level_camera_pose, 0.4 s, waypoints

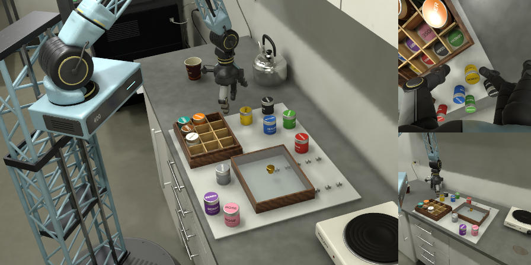R 11 1084 1749, 0 100 3, 34 -3 94, 67, tips 0 -46 176, 30 124 157, 0 44 178, -30 121 160. Base. Camera 1204, -6 57 82, 100 10 0
R503771687500600503534497594067t500500500i500500500m500500500r500500500 B500500500

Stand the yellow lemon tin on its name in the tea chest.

R519774690501600503525496597067t500499500m500501500r500503497
